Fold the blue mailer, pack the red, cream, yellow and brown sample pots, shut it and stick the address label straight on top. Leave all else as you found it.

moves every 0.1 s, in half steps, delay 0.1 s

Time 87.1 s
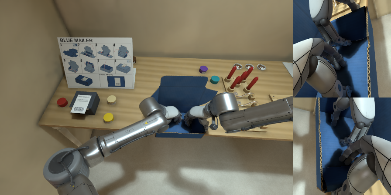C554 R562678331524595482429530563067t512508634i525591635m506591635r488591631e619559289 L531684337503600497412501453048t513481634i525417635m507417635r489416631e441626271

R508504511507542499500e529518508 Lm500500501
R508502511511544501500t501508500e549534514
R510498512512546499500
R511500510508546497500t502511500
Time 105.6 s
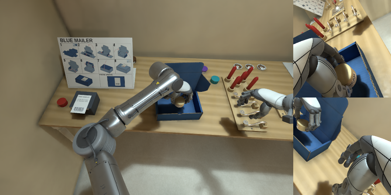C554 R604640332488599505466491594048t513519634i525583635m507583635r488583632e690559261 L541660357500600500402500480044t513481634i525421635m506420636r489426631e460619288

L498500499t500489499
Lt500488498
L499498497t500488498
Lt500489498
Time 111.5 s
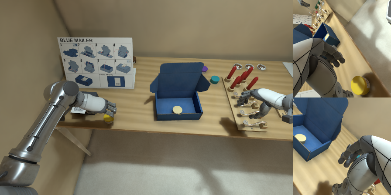C554 R604639332488599505466491594048t513519634i525583635m507583635r488583632e689558261 L447661340501596526400500506068t512491634i525407635m507407636r489407631e421610246

L504570520
L504556515
L504544511
L504536506
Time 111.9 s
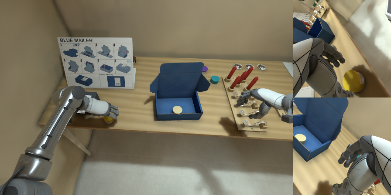C554 R604640332488599505466491594048t513519634i525583635m507583635r488583632e689558261 L448676344502597526400500506068t512491634i525407635m507407636r489407631e424618250

L504534506
L501532507
L503518504
L500504500
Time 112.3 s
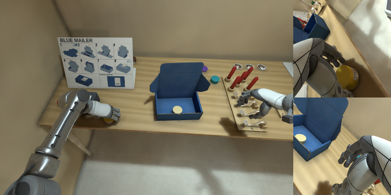C554 R604640332488599505466491594048t513519634i525583635m507583635r488583632e689559261 L448683346502597526400500506068t512491634i525407635m507407636r489407631e426622252

Le502494505
hold
hold
hold
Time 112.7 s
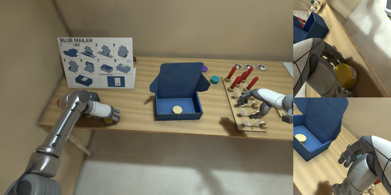C554 R604640332488599505466491594048t513519634i525583635m507583635r488583632e689559261 L448684346501597526400500506068t512491634i525407635m507407636r489407631e426621252

hold
L503494499
hold
hold
hold
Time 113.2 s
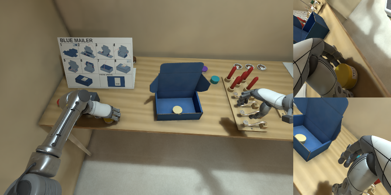C554 R604640332488599505466491594048t513519634i525583635m507583635r488583632e689559261 L448683346501597526400500506068t512491634i525407635m507407636r489407631e426621252

Lt501496500i500504500m500504500r500504500
Lt501492500i500507500m500507500r500507500
Lt502490500i500510500m500510500r500510500
Lt502490500i500511500r500510500
Lt501497500i500505500m500506500r500505500
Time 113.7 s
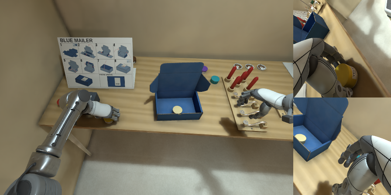C554 R604640332488599505466491594048t513519634i525583635m507583635r488583632e689559261 L448683346501597526400500506048t513481634i525417635m507417636r489417631e426621252

Lt500497500i500501500m500504500r500504500
Lt500491499i499506499m500503499r500504500
Lt501479496i499512498m500505498
L500476491t502474494i498515497m500507498
